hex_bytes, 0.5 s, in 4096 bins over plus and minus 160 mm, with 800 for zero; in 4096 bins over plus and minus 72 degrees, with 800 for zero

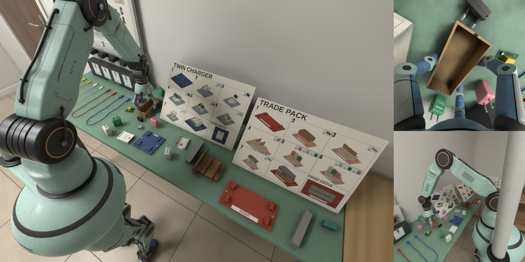R -262 669 810, 0 100 0, -87 0 49, 72, tips 0 -50 147, 35 21 146, -35 22 146. Base. Camera 1537, 2 73 68, 100 -2 0

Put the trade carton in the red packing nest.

80F7DB4AF7FF7FD8479958008008008107F9803800800800800800800
